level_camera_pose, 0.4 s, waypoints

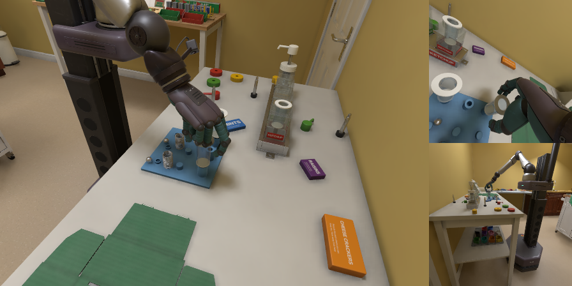R -2 325 398, 0 100 0, 88 0 -48, 60, tips 15 9 124, 23 84 126, 6 85 125, -10 41 66, -21 39 59. Base. Camera 1289, 4 63 78, 100 -7 0
R499581350500600500588500452060t500500500i500500500m500500500r500500500l500500500 B500500500

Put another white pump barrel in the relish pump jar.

R499581350500600500588500452045t500508500i500492500m500491500l499500500
